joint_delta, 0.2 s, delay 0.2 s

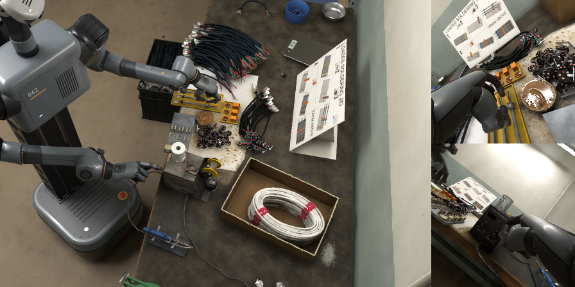R joints -22 9 -48 104 -30 -6 22, 407 91 810, 49 41 -77, 59 49 64, 0, tips 35 77 94, 30 110 120, 6 40 64, -13 37 60. L joints -28 13 21 118 8 -62 25, 332 527 792, 0 -1 -100, -75 -66 1, 9, tips 17 -28 107, 26 -64 109, 6 -44 75, -13 -40 67. Torso joints 677. Base. Camera 1079 -409 2322, -32 44 -84, 76 64 4

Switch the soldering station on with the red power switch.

R518493502486506494502500t500500500i500500500m500500500r500500500 L502501500498500500500500t500500500i500500500m500500500r500500499
